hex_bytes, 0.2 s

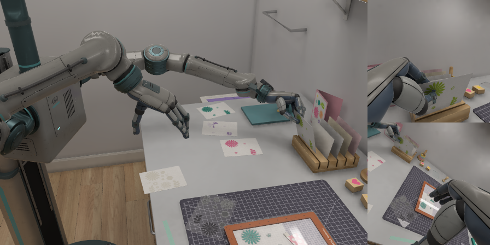R -62 438 690, 0 100 0, 100 0 1, 93, tips 15 -10 122, 21 103 119, 4 105 123, -13 105 119, -28 102 98. L 369 609 999, 34 61 -71, -92 38 -11, 0, tips 16 -42 120, 21 -54 121, 4 -52 122, -12 -51 119, -28 -50 106. Camera 1508, -1 52 85, 100 2 0

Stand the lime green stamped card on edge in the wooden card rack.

8008008008008008000008008008008008008008008008008008008008008008007EC8088177ED80B812FFF8008008008008008008008008007FF7EC803800800800
